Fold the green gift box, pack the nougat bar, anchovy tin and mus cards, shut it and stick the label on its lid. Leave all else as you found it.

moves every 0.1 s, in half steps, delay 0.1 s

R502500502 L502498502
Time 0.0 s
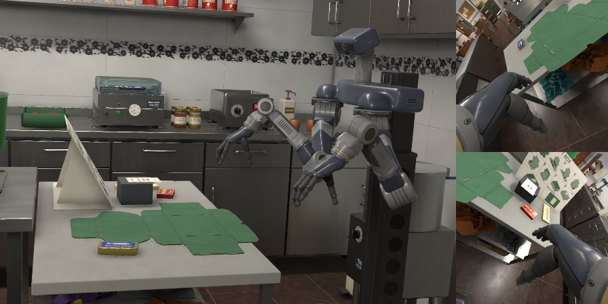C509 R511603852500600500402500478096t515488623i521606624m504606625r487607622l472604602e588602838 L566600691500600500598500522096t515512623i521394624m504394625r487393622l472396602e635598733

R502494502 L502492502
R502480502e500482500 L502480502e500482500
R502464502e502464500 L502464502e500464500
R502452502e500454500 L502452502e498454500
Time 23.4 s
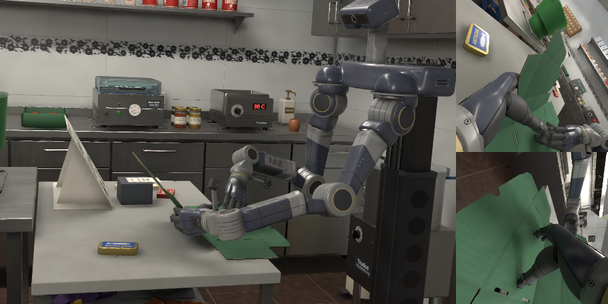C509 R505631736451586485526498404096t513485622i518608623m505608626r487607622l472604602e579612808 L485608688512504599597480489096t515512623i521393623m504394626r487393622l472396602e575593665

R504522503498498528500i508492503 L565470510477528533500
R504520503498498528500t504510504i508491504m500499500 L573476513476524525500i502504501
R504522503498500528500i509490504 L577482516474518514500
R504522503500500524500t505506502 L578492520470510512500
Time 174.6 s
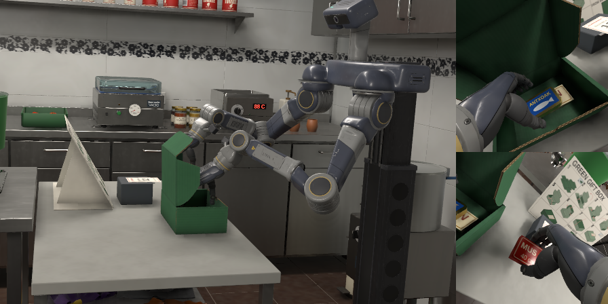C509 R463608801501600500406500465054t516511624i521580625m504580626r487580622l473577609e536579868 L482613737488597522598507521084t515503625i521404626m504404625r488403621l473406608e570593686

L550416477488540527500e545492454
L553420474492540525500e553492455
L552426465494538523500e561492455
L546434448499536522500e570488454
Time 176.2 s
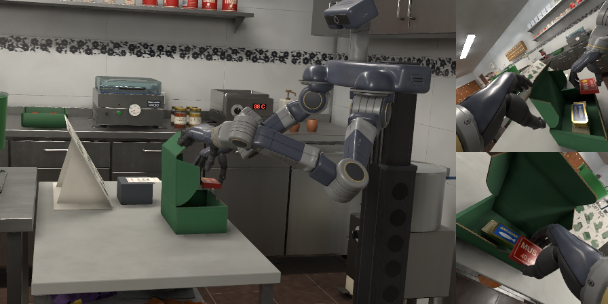C509 R489604757493600498405493471054t516511624i521580625m504580626r487580622l473577609e523584843 L482573702469579553559560445084t515503625i520404626m504404625r488403621l473406608e582579663

R455502410504500488500 L504498501500500500500
R470500447
R490498484498500498500
R499498504498500500500
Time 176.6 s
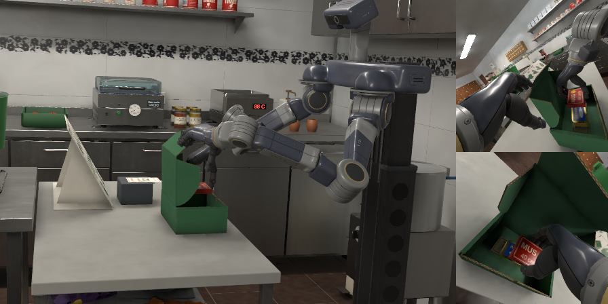C509 R482604741500600500404501471054t516511624i521580625m504580626r487580622l473577609e515578824 L482573702469579553559560446084t515503625i520404626m504404625r488403621l473406608e582579663

hold
hold
hold
R500500500 L500500502
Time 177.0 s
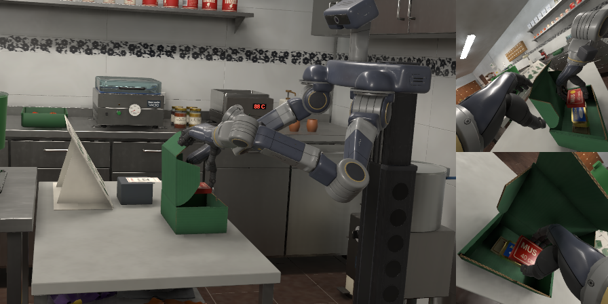C509 R482604742500600500404500471054t516511624i521580625m504580626r487580622l473577609e515578824 L482573702469579553559560445084t515503625i520404626m504404625r488403621l473406608e582579663

R498502502 L501498504
hold
hold
hold
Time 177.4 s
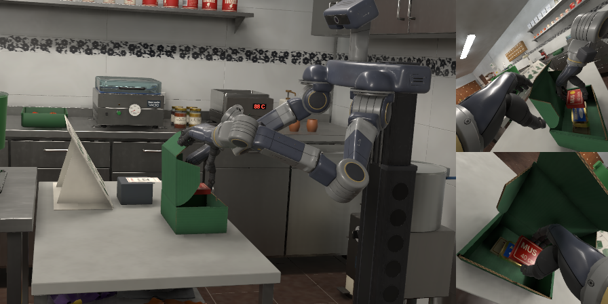C509 R481605742500600500404500471054t516511624i521580625m504580626r487580622l473577609e515578824 L482573702469579553559560445084t515503625i520404626m504404625r488403621l473406608e582579663

R496524499
R492550497e510514503
R491560495e512516502
R493556495e512516500
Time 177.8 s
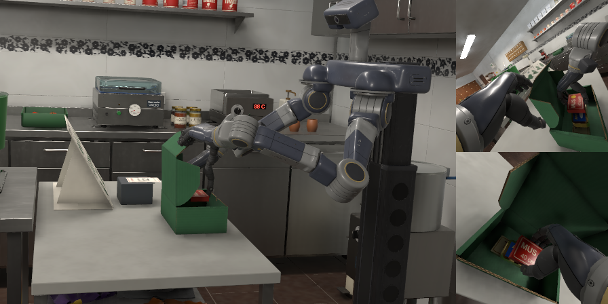C509 R480614741500600500404501471054t516511624i521580625m504580626r487580622l473577609e517581825 L482573702469579553559560445084t515503625i520404626m504404625r488403621l473406608e582579663

R496542497
R500524500
R502508502
hold
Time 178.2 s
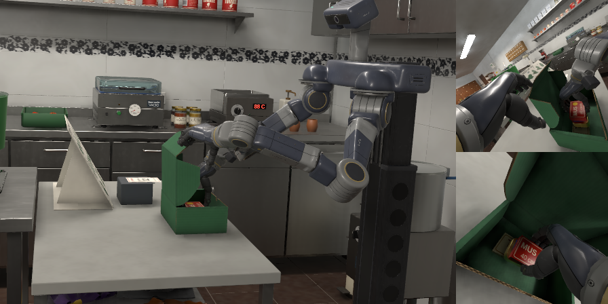C509 R479620740500600500404500471054t516511624i521580625m504580626r487580622l473577609e519583825 L482573702469579553559560445084t515503625i520404626m504404625r488403621l473406608e582579663

hold
R502500502
Rt501515499i500492500m500495499r500498500 Lt500505500i501494500m500494500r500494500l500494497
Rt500505500i500497500m500498500r500499500 Lt500509499m500490500r500493500
Rt500499500i500501500m500501500r500501500l500501500 Li500492498l500494497
Rt500498500i500502500m500502500r500502500l500503500 Lt500505499r500495500l499494497
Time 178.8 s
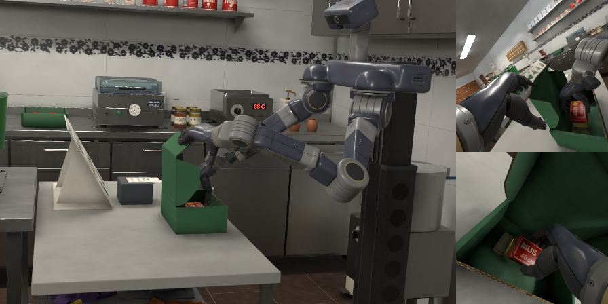C509 R479620740500600500404500471055t516511624i521580626m504580626r487581622l473577609e519583825 L482573702469579553559560445094t515507624i521398626m504399626r488399622l473405607e582579663

Rt500497500i500503500m500504500r500504500l500504500 Lr500496500l499494497
Rt500496500i500504500m500505500r500505500l500505500 Ll499494497
Rt499490500i500511500m500512500r500512500l500513499 Ll499494497
Rt499486500i500516500m500515500r500514500l500517497 Ll499495497
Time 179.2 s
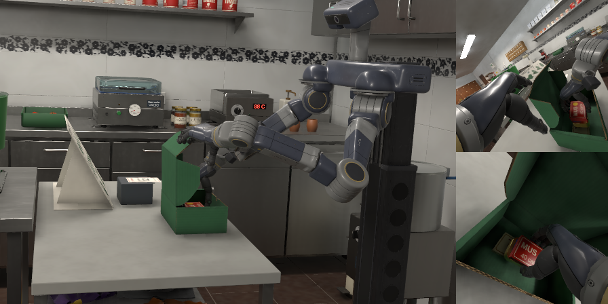C509 R479621740500600500404500471062t516507624i521583626m504584626r487584622l473581609e519583825 L482573702469579553559560445096t515512623i521398625m504394626r488393621l473401605e582579663

Rt499489500r500513500
Rl499508497
hold
hold
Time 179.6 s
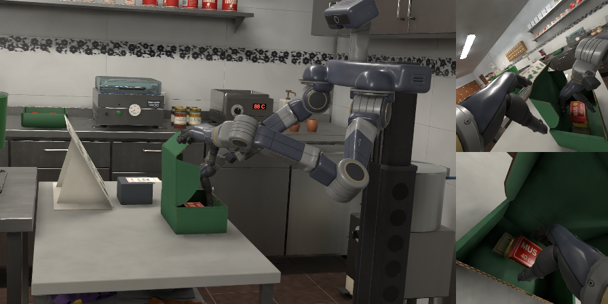C509 R479621740500600500404500471090t515494625i521599626m504599626r487599622l473596606e519583825 L482573702469579553559560445096t515512623i521398625m504394626r488393621l473399604e582579663

R502494502
R502474502
R501448504497500504500
R505414523485500522500e499494536
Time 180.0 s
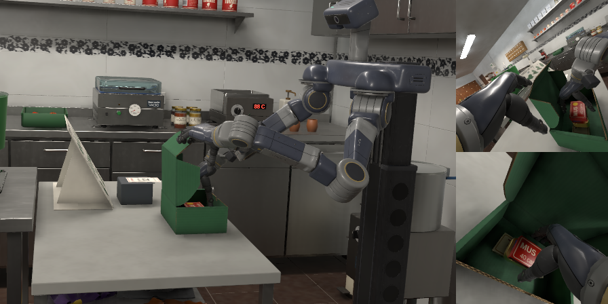C509 R479617740500600500404500471091t515494625i521599626m504599626r487600622l472599605e518581825 L482573702469579553559560445096t515512623i521398625m504394626r488393621l473399604e582579663

R509388546472502540500e514508571
R525384562465504541500e530520581
R534392572467502531500e542524581
R523412576471500520500e549522580
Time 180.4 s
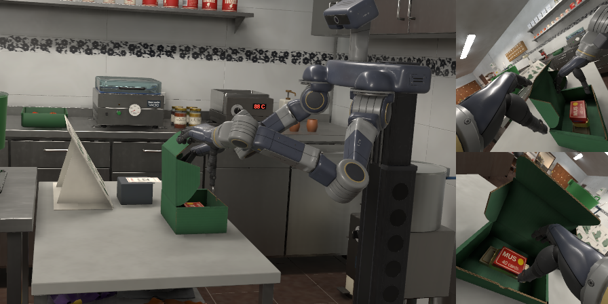C509 R480596748477596482407473475091t515494625i521599626m504599626r487600622l472600605e521584837 L482573702469579553559560446096t515512623i521398625m504394626r488393621l473399604e582579663

R505432578474498510500e551516576
R479452572478498501500e548508570
R456470566481496495500e542500559 L499500506
R433488557479496489500e529494547 L486502524
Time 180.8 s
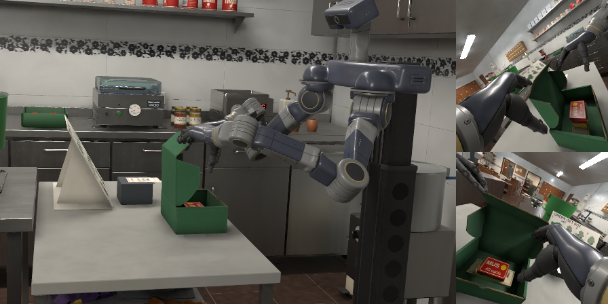C509 R481580763469588464410460481091t515494625i521599626m504599626r487600622l472600605e532587854 L482573702469579553559560445096t515512623i521398625m504394626r488393621l473399604e582579663

R416502548478494483500 L473504544
R406520534479492477500 L466506553
R405538516478490470500 L468506550
R419556490479490464500 L481502530
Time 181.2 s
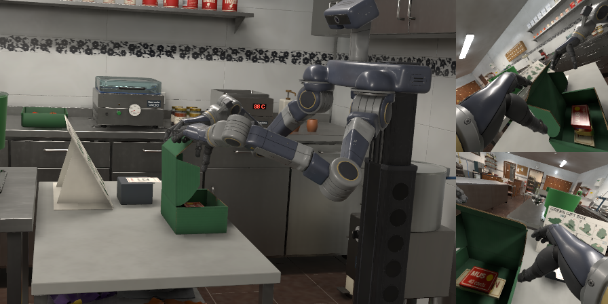C509 R464581773482584449406470482091t515494625i521599626m504599626r487600622l472600605e535584862 L477574710469579553559560445096t515512623i520398625m504394626r488393621l473399604e577579665

R439562473481490465500 L497500510
R471540475489492478500e473488478
R496514489
R505502497500500500500
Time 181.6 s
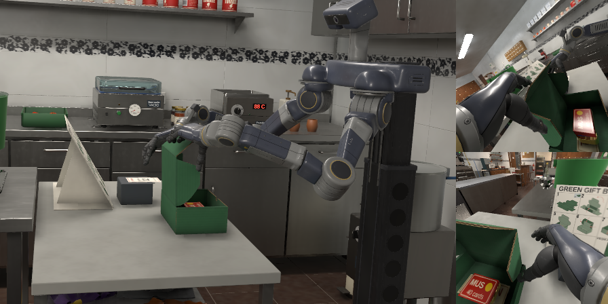C509 R450592769506578438403489478091t515494625i521599626m504599626r487600622l472600605e528581857 L474574714469579553559560445096t515512623i520398625m504394626r488393621l473399604e574579667

hold
hold
hold
R504500499
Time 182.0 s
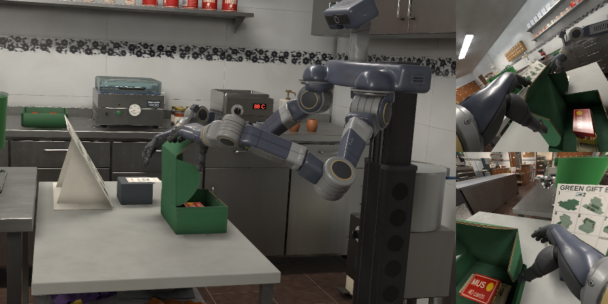C509 R450592769505578438403489478091t515494625i521599626m504599626r487600622l472600605e528581857 L474574714469579553559560445096t515512623i521398625m504394626r488393621l473399604e575579667

R505500497
R504500499
hold
hold
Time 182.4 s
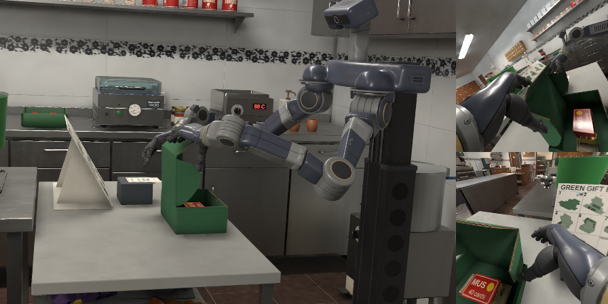C509 R451592768506578438403489478091t515494625i521599626m504599626r487600622l472600605e528581857 L474574714469579553559560445096t515512623i520398625m504394626r488393621l473399604e575579667

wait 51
R504498486 L507522507517502519500
R508498475 L512544512531506535500
R509500479500500498500 L517544511527508534500
R512504490501500496500 L521534511516512529500i501496499
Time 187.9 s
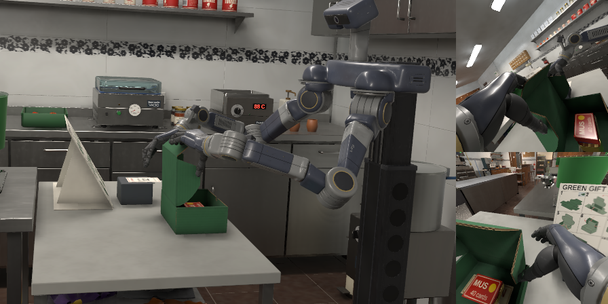C509 R451592766506578438403489478091t515494625i521599626m504599626r487600622l472600605e527581856 L475578716461567563549573452096t515512623i520398625m504394625r488393621l473399604e578588673

R518510499501500494500 L528530512506520527500i501496499
R524514504501500490500t501501500 L535530511498524526500e499508510
R523518508504500488500 L537530512492526527500e496500501
R525522508504500488500 L539532512488526527500e492496501
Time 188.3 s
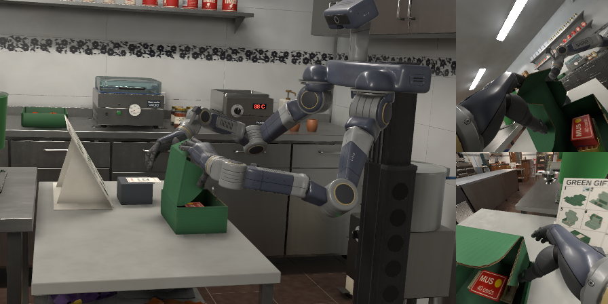C509 R455594765510579439403495478090t514494624i521599626m504599626r487600622l472600605e528582856 L480585718457554572526584452096t515512623i521392623m504394626r488393621l473399604e580595680

R527528510502500486500 L539532512482526524500
R524532516502498486500 L541536510475524520500i501503501
R503534521498492490500 L544536507461518516500
R483534522493484495500 L544536505452512513500i501504501
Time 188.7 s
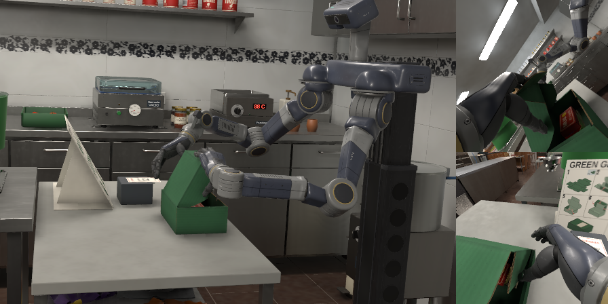C509 R460601767518579441403505477090t515495624i521599626m504599626r487600622l472600605e531584857 L489592720460556573500580439096t515512623i521391623m504393625r488393621l473399604e580594679

R475534517490478497500 L540538506454506511500i500504502
R478536511490478497500e486496486 L530534504463500507500m500502500e528504490
R485538504488480498500e487500482 L508490499489488490500i500503501e514496488
R495538495488480498500 L485438494514474474500i500503501m499503501e498490488
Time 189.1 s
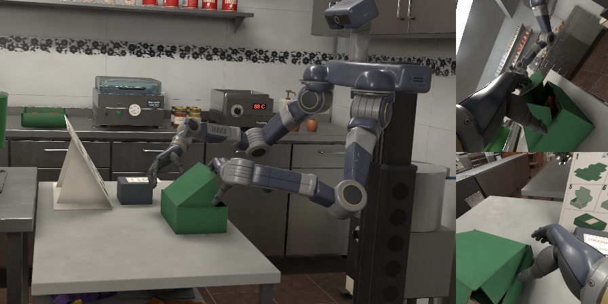C509 R456608771530574439407507463090t515495624i521599626m504599626r487600622l472600605e529584855 L497601721458573554490556418096t515512623i522394624m504392625r488393621l473399604e586595677

R502534486490480499500 L463414488523464465500m499503501e486480484
R507530483490478499500 L455414489522458461500e483474477
R513526480490478497500 L474430510513452453500m500499500
R515522480490480497500 L499446532504450446500i499499500
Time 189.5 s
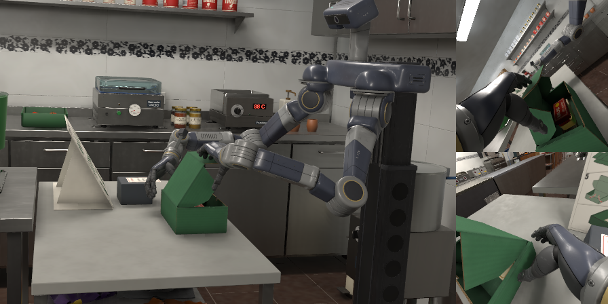C509 R456616768541568439415505448090t515495624i521599626m504599626r487600622l472600605e527585849 L491586719463576554525564427096t515512623i522396625m504395626r488393621l473399604e584591673

R510510489 L508456544502450444500i499498499
L505462545502450444500
R502498500500500500500 L499468546502452444500
R502500500 L493474547502454444500
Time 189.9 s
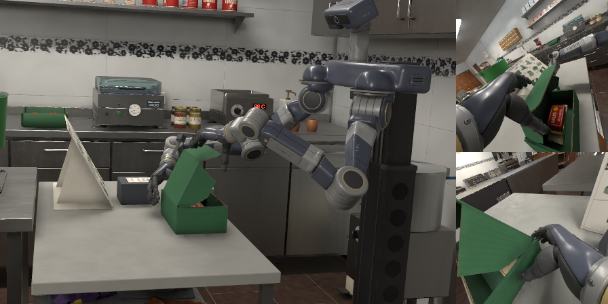C509 R458619765547564440420503440090t515495624i521599626m504599626r487600622l472600605e525585845 L491576726479587544572544447096t515512623i521395624m504394625r488393621l473399604e582583666

L483482548503454442500e420416494
L474488549502454444500e413418511
L465498547502456444500e410424531
L457506544503456442500
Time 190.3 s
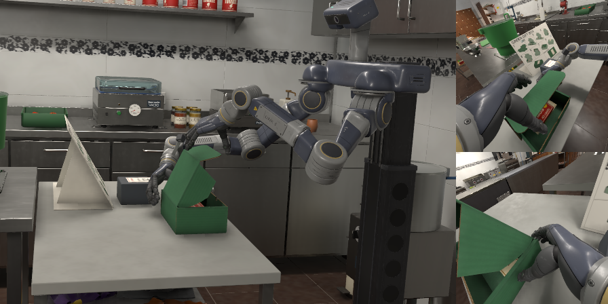C509 R458619765548564440420504440090t515495624i521599626m504599626r487600622l472600605e525585844 L488573736503591542597507477096t515512623i521394624m504393625r488393621l473399604e565565664

L452516537503454440500
L449524533503454438500
L449530527503456440500
L455532519500458443500
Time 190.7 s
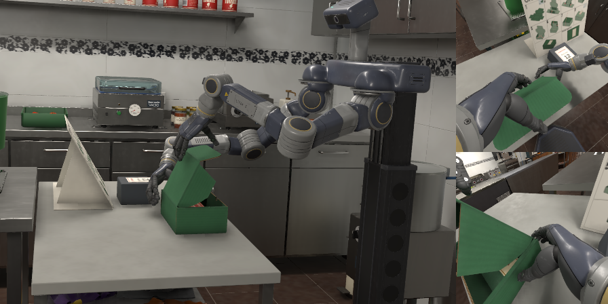C509 R458619765548564440420504440090t515495624i521599626m504599626r487600622l472600605e525585844 L478576745529582550592462510096t515512623i521394624m504393625r488393621l473399604e547552678

L468526511500468458500
L487510504501486482500
L500500498500496498500
L505498497
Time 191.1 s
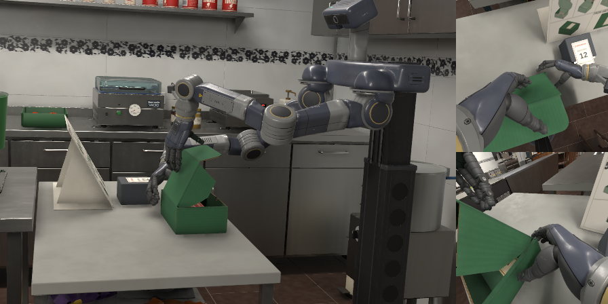C509 R458619766548564440420504440090t515495624i521599626m504599626r487600622l472600605e525585845 L471580749541570558571436528096t515512623i521394624m504393625r488393621l473399604e538547691

hold
hold
hold
R502498502
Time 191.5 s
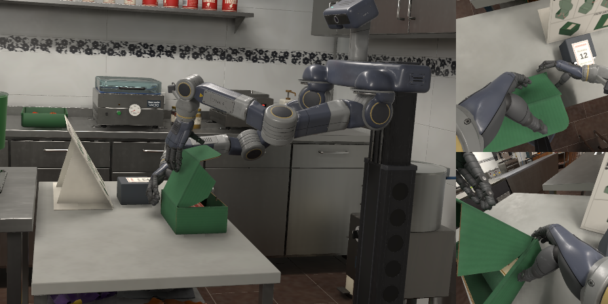C509 R458619765548564440420504440090t515495624i521599626m504599626r487600622l472600605e525585845 L471580749540570559571436528096t515512623i521394624m504393625r488393621l473399604e538548691

hold
L505498497
hold
hold
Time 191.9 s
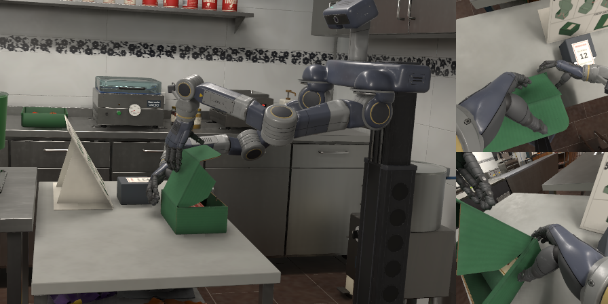C509 R458619766548564440420504440090t515495624i521599626m504599626r487600622l472600605e525585845 L471580749540571558572436528096t515512623i521394624m504393625r488393621l473399604e538548691

hold
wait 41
R508498503 L512514504497500506500t500493502i500504502m500503500r500503500l500503502
R514498504500498500500 L521528509492502513500t500484502i500516502m500511500r500511500l500510505e513516478
L529532510484504526500t500484501m500512500r500512500l500511505
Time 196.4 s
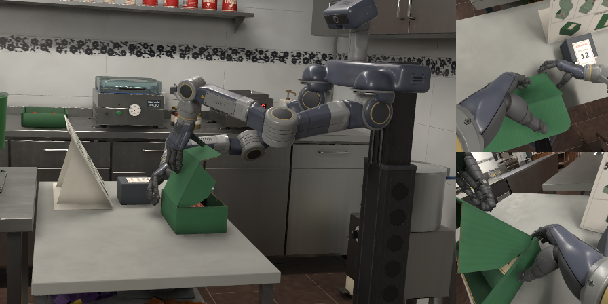C509 R458619766548564440420504440090t515495624i521599626m504599626r487600622l472600605e525585845 L472583749538573557573439529096t515509624i521396625m504395625r488395621l473400605e539549690

R506496501 L529530508476506541500m500512500r500513500l500509503
L531536511475504547500t500503500i500508499m500499500r499501501l500499500
L529540510477502547500t499494501i500499500m500500501r499502501l499498499
L525542508481502544500m500499500r499502500e524524473
